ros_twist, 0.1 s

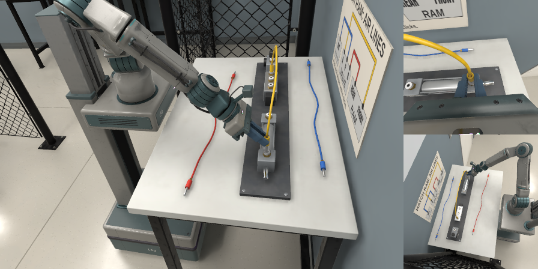R 564 -272 974, 71 1 -70, 2 -100 1, 14. Base. Camera 586 -910 1542, -23 73 -64, 97 21 -11

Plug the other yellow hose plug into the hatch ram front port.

twist: {linear: {x: 0.001, y: -0.002, z: -0.057}, angular: {x: 0.00, y: 0.00, z: 0.00}}
gripper: {position: 0.000}
cmd_vel: {linear: {x: 0.000, y: 0.000}, angular: {z: 0.00}}
